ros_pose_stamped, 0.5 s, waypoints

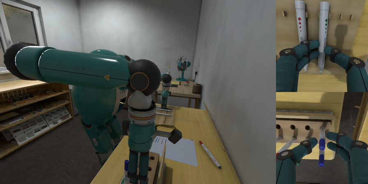R 436 -533 151, 1 1 -100, 8 -100 -1, 18, tips 0 -18 146, 12 17 146, -12 17 147. L 410 186 27, -1 1 -100, 1 100 1, 7, tips 0 13 145, 12 -12 146, -12 -12 146. Base. Camera 501 -767 428, -30 91 -28, 95 32 1
right_pose: {position: {x: 0.4358, y: -0.5333, z: 0.1510}, orientation: {x: -0.999, y: -0.042, z: -0.007, w: 0.006}}
right_gripper: {position: 0.0176}
right_thumb: {thumb_x: 0.0000, thumb_y: -0.0177, thumb_z: 0.1455}
right_index: {index_x: 0.0115, index_y: 0.0165, index_z: 0.1462}
right_middle: {middle_x: -0.0115, middle_y: 0.0174, middle_z: 0.1468}
left_pose: {position: {x: 0.4096, y: 0.1856, z: 0.0270}, orientation: {x: -0.003, y: -1.000, z: -0.004, w: 0.004}}
left_gripper: {position: 0.0074}
left_thumb: {thumb_x: 0.0000, thumb_y: 0.0125, thumb_z: 0.1445}
left_index: {index_x: 0.0115, index_y: -0.0120, index_z: 0.1460}
left_middle: {middle_x: -0.0115, middle_y: -0.0119, middle_z: 0.1458}
base: {forward: 0.0000, left: 0.0000, turn_left: 0.000}

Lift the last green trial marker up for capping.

right_pose: {position: {x: 0.4263, y: -0.5125, z: 0.1964}, orientation: {x: -0.998, y: -0.066, z: -0.006, w: 0.006}}
right_gripper: {position: 0.0182}
right_thumb: {thumb_x: 0.0000, thumb_y: -0.0176, thumb_z: 0.1455}
right_index: {index_x: 0.0115, index_y: 0.0166, index_z: 0.1462}
right_middle: {middle_x: -0.0115, middle_y: 0.0170, middle_z: 0.1468}
left_pose: {position: {x: 0.4147, y: 0.1792, z: 0.0736}, orientation: {x: -0.055, y: -0.998, z: 0.006, w: -0.018}}
left_gripper: {position: 0.0000}
left_thumb: {thumb_x: 0.0000, thumb_y: -0.0110, thumb_z: 0.1315}
left_index: {index_x: 0.0115, index_y: 0.0074, index_z: 0.1376}
left_middle: {middle_x: -0.0115, middle_y: 0.0067, middle_z: 0.1372}
